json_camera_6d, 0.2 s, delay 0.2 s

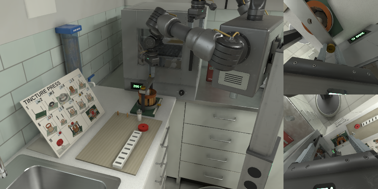R 271 -311 1176, 0 89 46, -60 37 -71, 110. L 61 -126 1457, 0 89 46, -40 -42 82, 25. Base. Camera 1650, 0 -89 -46
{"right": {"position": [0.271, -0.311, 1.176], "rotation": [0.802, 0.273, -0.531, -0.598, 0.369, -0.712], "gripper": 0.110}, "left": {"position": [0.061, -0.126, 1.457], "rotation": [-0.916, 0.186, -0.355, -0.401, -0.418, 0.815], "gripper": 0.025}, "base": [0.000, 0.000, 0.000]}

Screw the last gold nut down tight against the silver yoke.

{"right": {"position": [0.271, -0.311, 1.176], "rotation": [0.802, 0.273, -0.531, -0.598, 0.368, -0.712], "gripper": 0.110}, "left": {"position": [0.061, -0.126, 1.458], "rotation": [-0.870, -0.223, 0.439, 0.492, -0.397, 0.774], "gripper": 0.015}, "base": [0.000, 0.000, 0.000]}
